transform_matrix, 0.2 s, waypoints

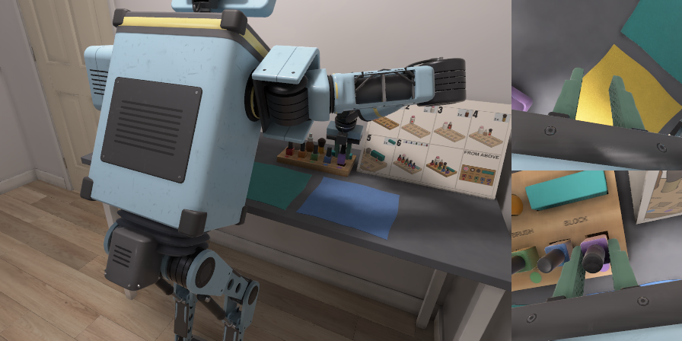R 446 -325 865, 29 1 -96, 0 -100 -1, 26. L 366 124 995, 16 -36 -92, -91 -41 0, 31. Base. Camera -608 -497 1314, 80 39 -45, 44 -90 1
right matrix: 0.957 0.004 0.289 0.446 0.001 -1.000 0.010 -0.325 0.289 -0.009 -0.957 0.865; gripper: 0.026
left matrix: 0.378 -0.911 0.162 0.366 -0.837 -0.412 -0.361 0.124 0.395 0.001 -0.919 0.995; gripper: 0.031
base: 0.000 0.000 0.000

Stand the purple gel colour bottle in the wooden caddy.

right matrix: 0.957 0.004 0.289 0.447 0.001 -1.000 0.010 -0.326 0.289 -0.009 -0.957 0.865; gripper: 0.020
left matrix: 0.378 -0.911 0.162 0.366 -0.837 -0.412 -0.361 0.125 0.396 0.001 -0.918 0.995
